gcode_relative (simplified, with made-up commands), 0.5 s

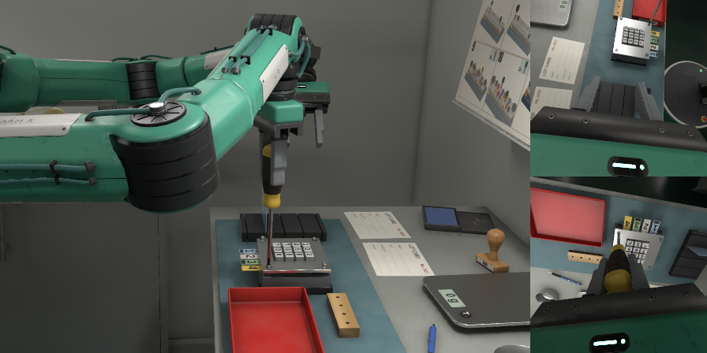R 603 -37 214, 1 0 -100, -32 95 0, 29. L 689 224 197, -1 -70 -72, -100 1 0, 52. Base. Camera 485 -1105 559, 10 95 -31, 100 -9 3

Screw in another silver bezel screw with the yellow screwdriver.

T1 G91 G1 X0.3 Y-0.6 Z-0.2 A-0.2 B-0.5 C-63.2 S19.2
